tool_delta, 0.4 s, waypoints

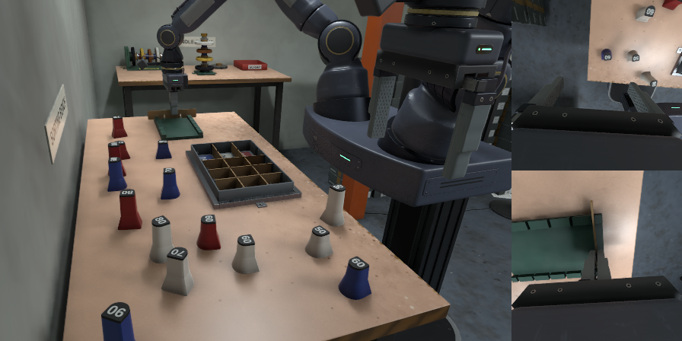R -246 328 1175, 0 100 0, -35 0 94, 2. L 177 135 388, 0 100 0, -35 0 94, 110. Base. Camera 364, 2 41 91, 100 -5 0

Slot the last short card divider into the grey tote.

R500499495500500500498 L500500500 B500500500
